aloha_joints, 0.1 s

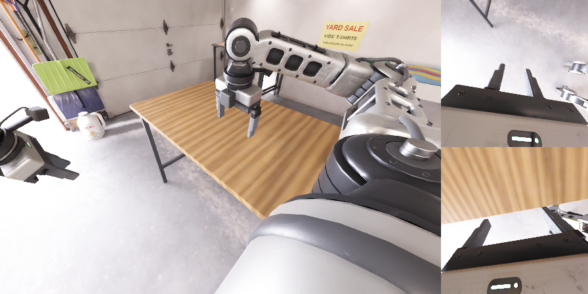R joints 88 87 -70 122 90 -104 -52, 340 -398 222, 11 -13 -99, -99 7 -12, 108. L joints 91 15 -92 68 95 -64 -38, 578 -14 160, 22 -38 -90, -98 -4 -22, 40. Torso joints 390. Base. Head -48 40. Camera 97 -63 473, 51 -57 -64, -74 -67 0
[1.596, 0.265, -1.599, 1.183, 1.666, -1.113, -0.669, 0.37, 1.535, 1.527, -1.224, 2.136, 1.563, -1.820, -0.903, 0.98, 0.390, 0.000, 0.000, 0.000, -0.839, 0.697]

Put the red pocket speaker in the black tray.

done
